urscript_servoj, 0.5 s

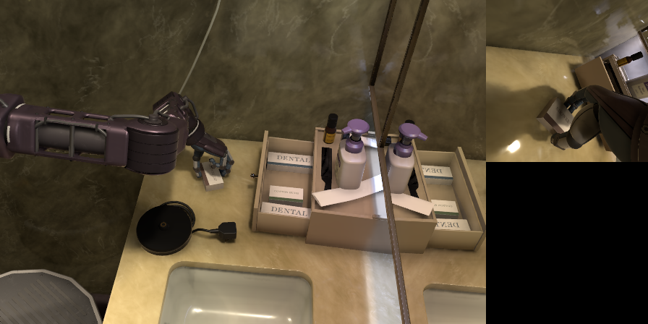R joints 90 61 -116 105 47 -74 86, 478 -348 20, -20 -16 -97, 83 -54 -9, 45, tips 13 10 104, 20 69 106, 5 67 106, -8 34 56, -18 32 50. Torso joints 644. Camera -202 -960 964, 56 43 -70, 64 -77 4
servoj([1.5621, 1.0731, -2.0256, 1.8268, 0.8161, -1.2844, 1.5019])
rq_move(111)
set_thumb([0.013, 0.010, 0.104])
set_index([0.020, 0.069, 0.106])
set_middle([0.005, 0.067, 0.106])
set_ring([-0.008, 0.034, 0.056])
set_little([-0.018, 0.032, 0.050])
set_torso([0.644])

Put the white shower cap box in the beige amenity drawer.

servoj([1.5552, 1.0720, -2.0257, 1.8239, 0.8108, -1.2792, 1.5059])
rq_move(129)
set_index([0.020, 0.059, 0.106])
set_middle([0.005, 0.065, 0.105])
set_ring([-0.008, 0.034, 0.055])
